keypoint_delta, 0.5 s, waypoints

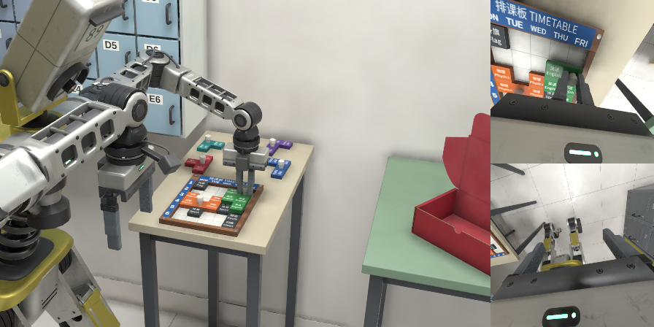R -178 599 952, 0 100 0, -29 0 -96, 110. L 16 869 1555, 0 100 0, 97 0 -26, 16. Base. Camera 1709, 1 45 89, 100 -2 0

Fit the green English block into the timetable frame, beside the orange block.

R500500500 L500510499484500504516500495
